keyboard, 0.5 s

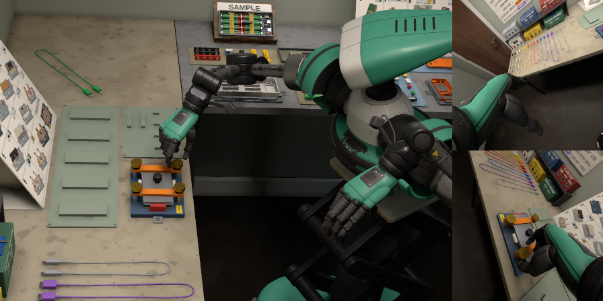R -14 1179 1601, -1 100 0, -67 -1 -75, 27, tips 15 18 125, 15 76 126, 6 43 74, -10 40 66, -22 39 60. L 353 989 1181, -1 100 1, 88 0 47, 96, tips 15 12 123, 21 -106 124, 4 -106 125, -13 -107 122, -28 -104 102. Base. Camera 1247, 6 58 81, 100 -10 0

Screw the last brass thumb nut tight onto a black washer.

R> d6 r77 w28 z21 thumb 0 -8 0 index 0 8 0 middle 0 0 1
